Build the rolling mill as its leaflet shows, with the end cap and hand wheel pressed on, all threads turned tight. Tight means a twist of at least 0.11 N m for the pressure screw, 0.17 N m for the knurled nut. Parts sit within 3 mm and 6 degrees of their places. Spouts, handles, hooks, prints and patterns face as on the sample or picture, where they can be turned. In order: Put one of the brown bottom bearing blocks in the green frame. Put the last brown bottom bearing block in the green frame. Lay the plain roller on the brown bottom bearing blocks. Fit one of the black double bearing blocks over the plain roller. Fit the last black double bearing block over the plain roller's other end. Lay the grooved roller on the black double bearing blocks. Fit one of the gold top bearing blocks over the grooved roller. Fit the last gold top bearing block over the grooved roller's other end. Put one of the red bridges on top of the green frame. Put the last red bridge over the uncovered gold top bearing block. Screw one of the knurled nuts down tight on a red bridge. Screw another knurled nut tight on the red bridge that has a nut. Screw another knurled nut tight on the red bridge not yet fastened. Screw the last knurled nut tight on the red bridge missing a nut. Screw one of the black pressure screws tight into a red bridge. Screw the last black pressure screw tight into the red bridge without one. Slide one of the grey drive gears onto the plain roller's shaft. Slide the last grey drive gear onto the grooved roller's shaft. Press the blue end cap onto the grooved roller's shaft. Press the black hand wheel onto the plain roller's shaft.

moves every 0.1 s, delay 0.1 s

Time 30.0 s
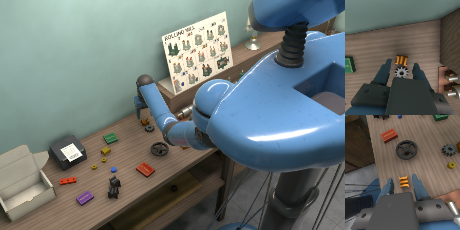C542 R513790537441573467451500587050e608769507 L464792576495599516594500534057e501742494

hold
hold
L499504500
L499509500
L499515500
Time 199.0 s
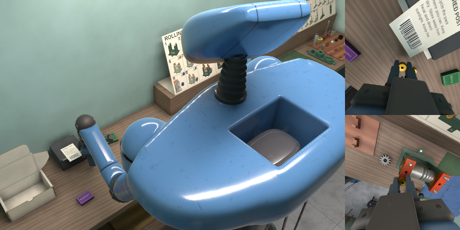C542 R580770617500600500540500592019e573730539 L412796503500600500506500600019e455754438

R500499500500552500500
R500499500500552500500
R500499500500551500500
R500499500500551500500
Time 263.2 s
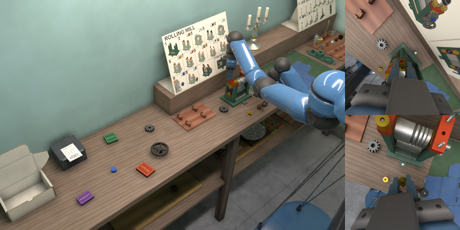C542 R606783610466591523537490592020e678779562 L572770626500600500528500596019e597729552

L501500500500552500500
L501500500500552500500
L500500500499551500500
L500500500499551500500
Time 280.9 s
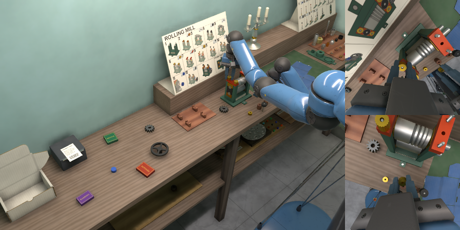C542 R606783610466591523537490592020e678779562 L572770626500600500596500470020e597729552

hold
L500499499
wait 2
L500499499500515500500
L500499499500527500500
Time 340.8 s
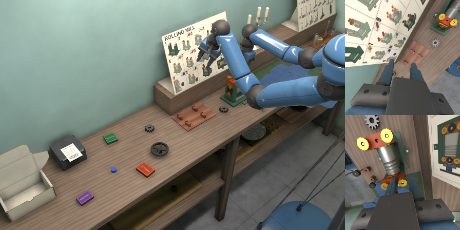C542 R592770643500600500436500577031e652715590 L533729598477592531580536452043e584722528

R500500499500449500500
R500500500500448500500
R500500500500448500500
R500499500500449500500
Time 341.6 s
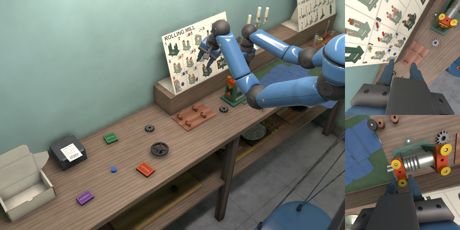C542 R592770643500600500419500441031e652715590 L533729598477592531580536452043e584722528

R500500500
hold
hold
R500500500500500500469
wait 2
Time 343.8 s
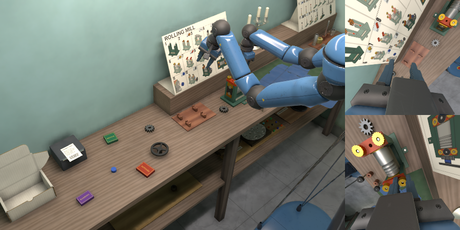C542 R592770643500600500467500594020e652715590 L534729598477592531580536452043e584722528

R499499500500551500500
R499499500500551500500
R499499500501552500500
R499499500501552500500
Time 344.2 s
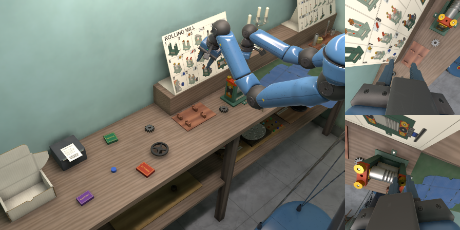C542 R592770643500600500543500590020e652715590 L534729598477592531580536452043e585722528

R499499500500552500500
R499499500500551500500
R499498500501551500500
R499498500500552500500
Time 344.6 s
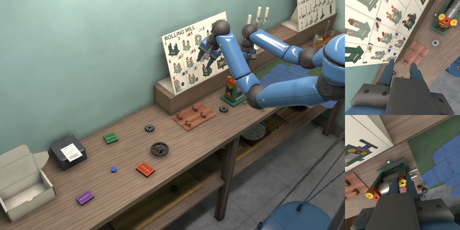C542 R592770642500600500595500532020e652716590 L533729598477592531580536452043e584722528

R500498500500552500500
R500498500501551499500
R500498500500551499500
R500498500500551500500
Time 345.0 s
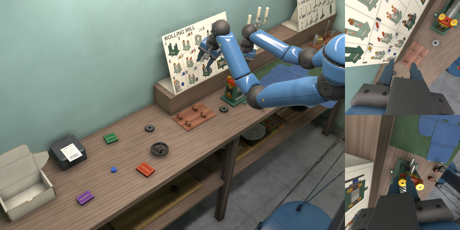C542 R592770642500600500590500455020e652716590 L533729598477592531580536452043e584722528

R500498500500552500500
R500498500500552500500
R500498500501551500500
R500498500500551500500
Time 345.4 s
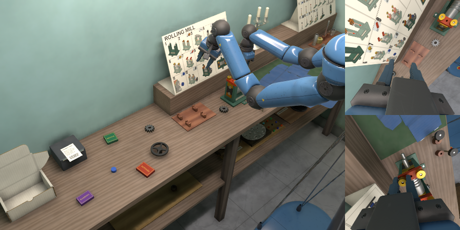C542 R592770643500600500531500405020e652715590 L533729598477592531580536452043e584722528

R500498500500551500500
R500498500501548500500
R500498499500530500500
R500498499500510500500
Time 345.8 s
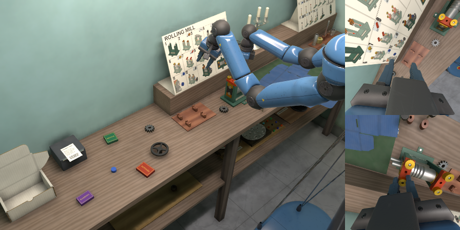C542 R592770643500600500457500410020e652715590 L533729598477592531580536452043e584722528

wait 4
R500497499
hold
hold
R500496498500500500510
hold
hold
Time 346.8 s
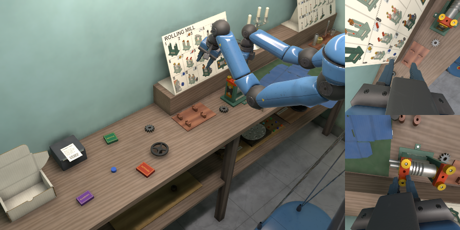C542 R592770643500600500449500414020e652716590 L533729598477592531580536452043e584722528

hold
hold
R501501499
R501501500500488500500
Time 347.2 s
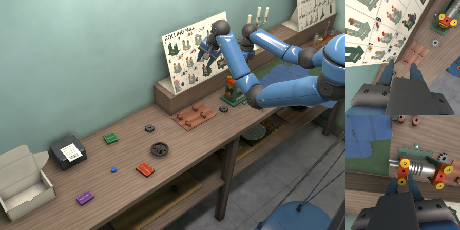C542 R592769642500600500449500414030e652715590 L533729598477592531580536452043e584722528

R501501501500467500500
R501501501500454500500
R500500500500450500500
R500499499500448500500
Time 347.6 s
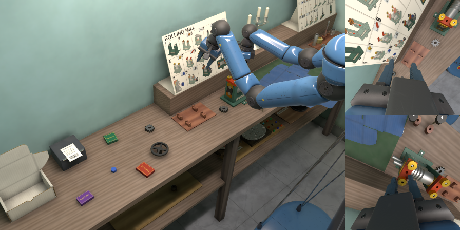C542 R592770643500600500489500401030e652716590 L533729598477592531580536452043e584722528

R500499499500448500500
R500499500500449500500
R500500500500449500500
R501500500500449500500
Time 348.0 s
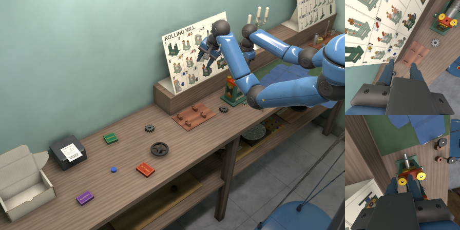C542 R592769642500600500563500422030e652715590 L533729598477592531580536452043e584722528

R501500500500449500500
R500499500500448500500
R500499499500448500500
R500500499500449500500
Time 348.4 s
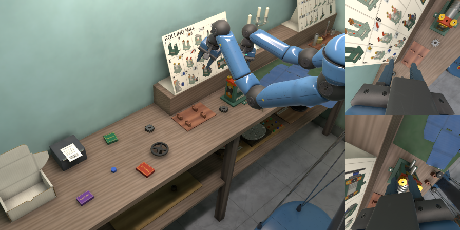C542 R592769643500600500600500490030e652716590 L533729598477592531580536452043e584722528

R500500500500449499500
R500499500500449499500
R500499500500449500500
R501500500499448500500
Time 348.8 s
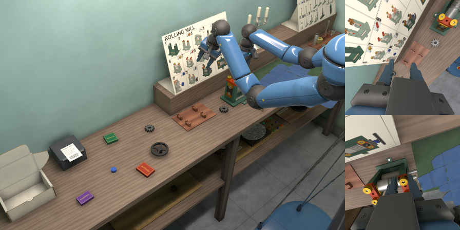C542 R592769642501600500577499563030e652715590 L533729598477592531580536452043e584722528

R501500500499448500500
R500499499500449500500
R500499499500449500500
R500500500500449500500
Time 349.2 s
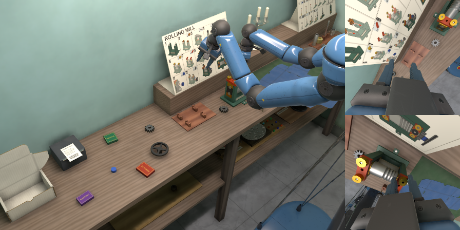C542 R592769642500600500509500600030e652715590 L533729598477592531580536452043e584722528

R500500500500449500500
R501500500500449500500
R501499500500449500500
R500499500500448500500
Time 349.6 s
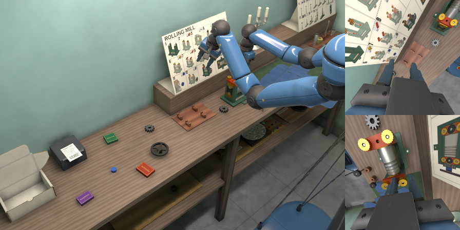C542 R592769642501600500436500577030e652715590 L533729598477592531580536452043e584722528

R500500499500448500500
R500500499500449500500
R500500500500449500500
R500499500500448500500
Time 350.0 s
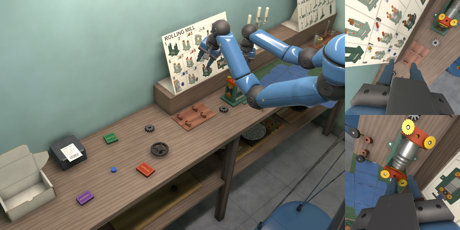C542 R592769642501600500400501509030e652716590 L533729598477592531580536452043e584722528

R500499500499448500500
R501500500499461500500
R501500500500482500500
hold
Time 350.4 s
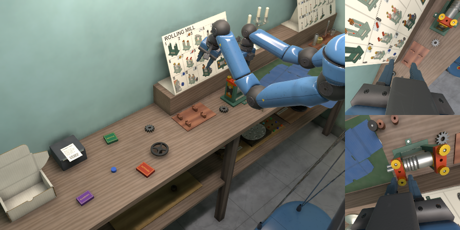C542 R592769642501600500419500441030e652715590 L533729598477592531580536452043e584722528

hold
hold
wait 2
R500501501
hold
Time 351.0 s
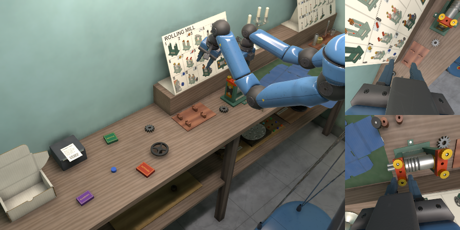C542 R592770642501600500422500438030e652715590 L533729598477592531580536452043e584722528

hold
hold
R500499499500500500469
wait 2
R501500500
hold
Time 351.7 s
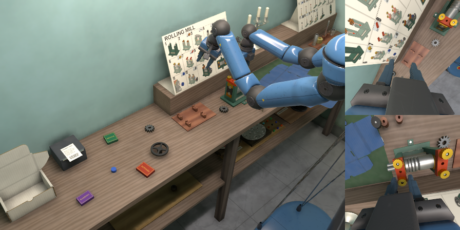C542 R592770642501600500422501438028e652715590 L533729598477592531580536452043e584722528

hold
R500500500500511500500
R500500500500532500500
R500500500500547500500
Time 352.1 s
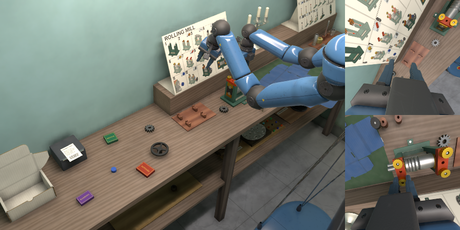C542 R592770643501600500418501443019e652715590 L533729598477592531580536452043e584722528

R500500500501551500500
R500500500501551500500
R500500500500551500500
R500500500500552500500
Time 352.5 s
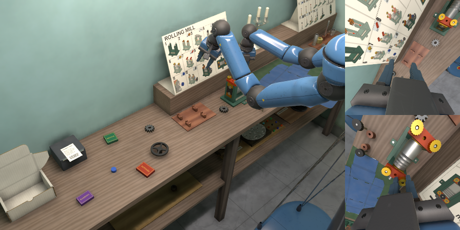C542 R592770643500600500401500515019e652715590 L533729598477592531580536452043e584722528

R500500500501552500500
R500500500501551500500
R500500499500551500500
R500500499500551500500
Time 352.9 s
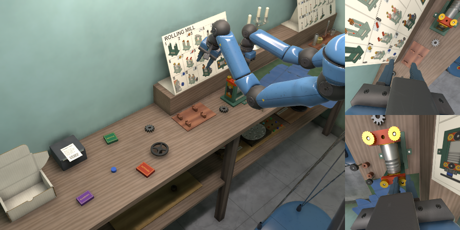C542 R592770643500600500441500581019e652715590 L533729598477592531580536452043e584722528

R500500500500551500500
R500500500500551500500
R500499500500552500500
R500499500500552500500
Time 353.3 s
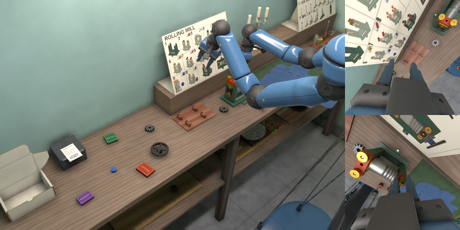C542 R592770643500600500515500599019e652715590 L533729598477592531580536452043e584722528

R500499500500551500500
R500499499500551500500
R500499499500551499500
R500499499500551499500
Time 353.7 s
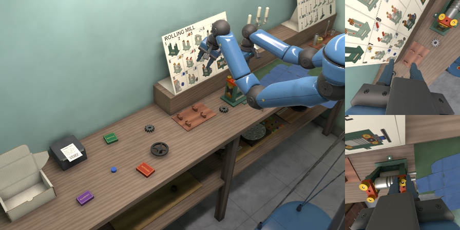C542 R592770643500600500581500559019e652716590 L533729598477592531580536452043e584722528

R500499500501551500500
R500499500501551500500
R500499500500552500500
R500499500500552500500
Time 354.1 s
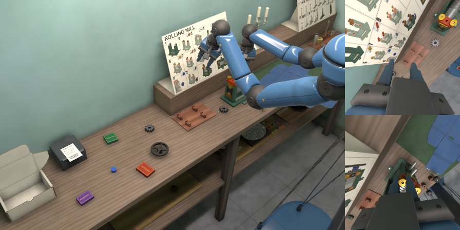C542 R592770643500600500599500484019e652716590 L533729598477592531580536452043e584722528

R500499500500551500500
R500499499500551500500
R500499499500551499500
R500499499500551499500
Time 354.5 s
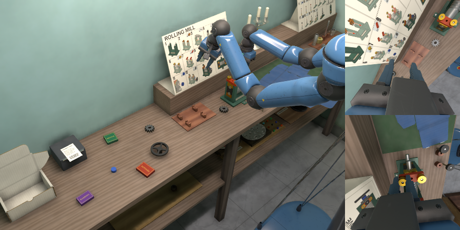C542 R592770643500600500558500419019e652716590 L533729598477592531580536452043e584722528

R500499500500552500500
R500499500500552500500
R500499500500551500500
R500499500500539500500
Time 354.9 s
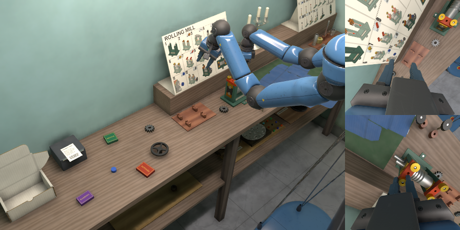C542 R592770643500600500483500401019e652715590 L533729598477592531580536452043e584722528

R500499500500519500500
hold
hold
R500499499500500500512
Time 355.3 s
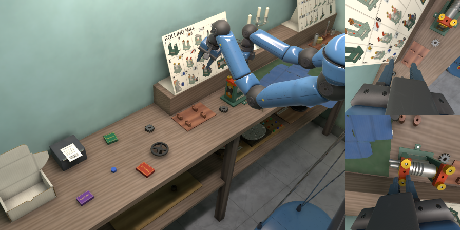C542 R592770643500600500449500414019e652716590 L533729598477592531580536452043e584722528

hold
hold
hold
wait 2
R500500500500496499500
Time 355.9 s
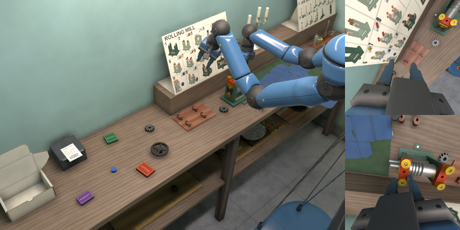C542 R592770642500600500449500414031e652716590 L533729598477592531580536452043e584722528

R500500500500478500500
R500500500500459500500
R501500500500450500500
R500499500500449500500
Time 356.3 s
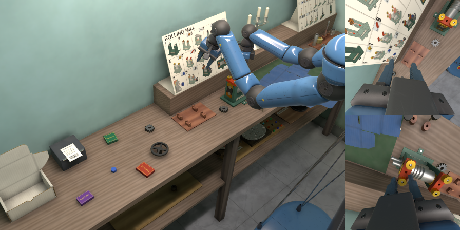C542 R592770643501600500480500402031e652715590 L533729598477592531580536452043e584722528

R501499500500449500500
R500499500500449500500
R500500500500449500500
R500500500500448500500
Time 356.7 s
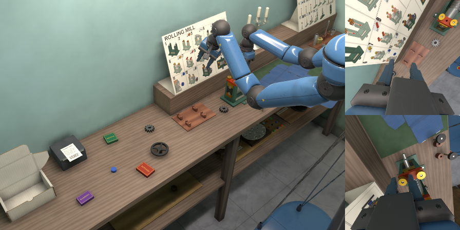C542 R592770643500600500555500416031e652715590 L533729598477592531580536452043e584722528

R501500499499448500500
R501500499499449500500
R500499500500449500500
R500499500500449500500
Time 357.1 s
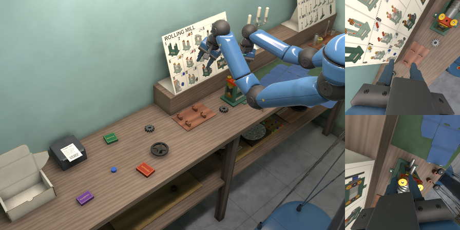C542 R592770642500600500598500481031e652715590 L533729598477592531580536452043e584722528

R500499500500449500500
R500500500500448500500
R500500500500448500500
R500500499500449500500
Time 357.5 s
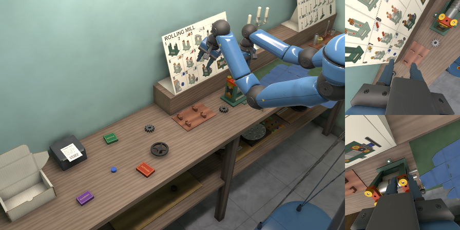C542 R592770643500600500583500556031e652715590 L533729598477592531580536452043e584722528

R500499499500449500500
R501500500500449500500
R501500500500449500500
R500500500500449500500
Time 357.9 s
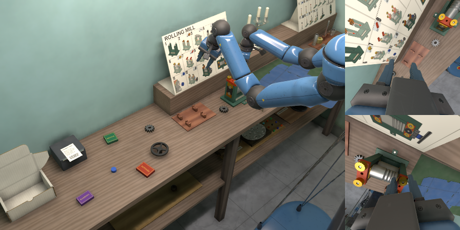C542 R592770643500600500519500598031e652716590 L533729598477592531580536452043e584722528

R500499500500448500500
R500499500500448500500
R500500500500449500500
R500500499500449500500
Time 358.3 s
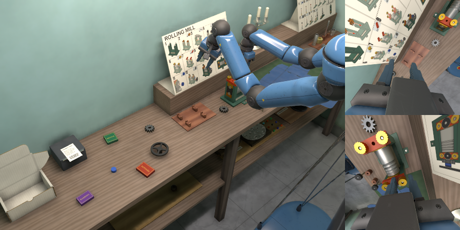C542 R592770643500600500443500582031e652716590 L533729598477592531580536452043e584722528

R500499499500449500500
R500499500500449500500
R501499500500449500500
R501500500500449500500
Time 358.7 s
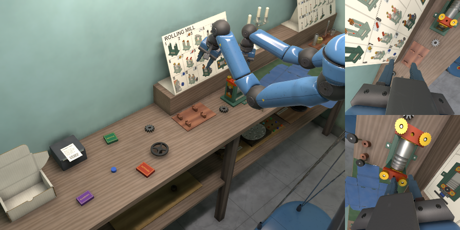C542 R592770643500600500402500518031e652715590 L533729598477592531580536452043e584722528

R500500500500448500500
R500500500500452500500
R500499500500471500500
R500499499500490500500
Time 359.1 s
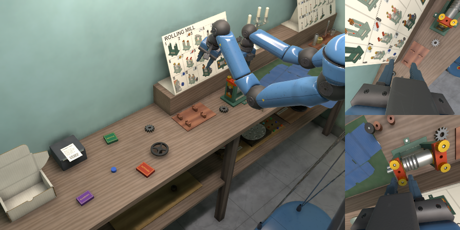C542 R592770643500600500417500445031e652715590 L533729598477592531580536452043e584722528

hold
hold
R501500500500501500469
hold
R500500500500500500500
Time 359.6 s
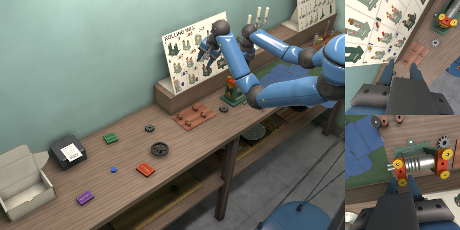C542 R592770642500600500422500438031e652715590 L533729598477592531580536452043e584722528

hold
hold
hold
R500500500500504500500
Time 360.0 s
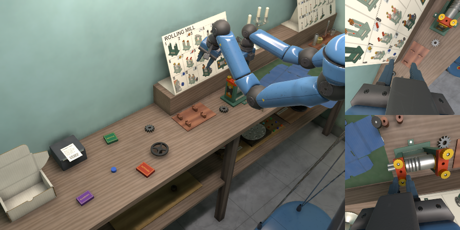C542 R592770643501600500422500438020e652715590 L533729598477592531580536452043e584722528

R500500500500522500500
R500500500500541500500
R500500500500549500500
R500500500500551500500
